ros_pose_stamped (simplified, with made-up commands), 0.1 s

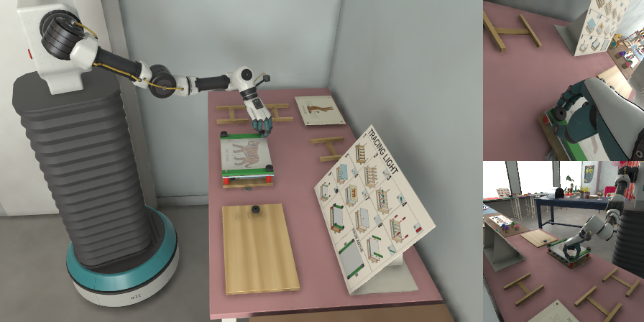R 622 -320 78, 0 0 -100, 21 -98 0, 30, tips 15 24 125, 24 69 126, 6 69 125, -10 40 66, -21 39 60. Base. Camera 51 -1410 906, 32 71 -62, 91 -40 1
pose: {position: {x: 0.6219, y: -0.3197, z: 0.0777}, orientation: {x: -0.994, y: -0.107, z: 0.001, w: 0.001}}
gripper: {position: 0.0300}
thumb: {thumb_x: 0.0149, thumb_y: 0.0241, thumb_z: 0.1246}
index: {index_x: 0.0236, index_y: 0.0692, index_z: 0.1255}
middle: {middle_x: 0.0062, middle_y: 0.0691, middle_z: 0.1251}
ring: {ring_x: -0.0098, ring_y: 0.0401, ring_z: 0.0662}
little: {little_x: -0.0214, little_y: 0.0393, little_z: 0.0599}
base: {forward: 0.0000, left: 0.0000, turn_left: 0.000}

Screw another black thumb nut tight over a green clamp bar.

pose: {position: {x: 0.6225, y: -0.3199, z: 0.0776}, orientation: {x: -0.987, y: -0.163, z: 0.002, w: 0.002}}
gripper: {position: 0.0205}
thumb: {thumb_x: 0.0159, thumb_y: 0.0331, thumb_z: 0.1226}
index: {index_x: 0.0236, index_y: 0.0642, index_z: 0.1245}
middle: {middle_x: 0.0062, middle_y: 0.0651, middle_z: 0.1241}
ring: {ring_x: -0.0098, ring_y: 0.0401, ring_z: 0.0642}
little: {little_x: -0.0214, little_y: 0.0393, little_z: 0.0578}
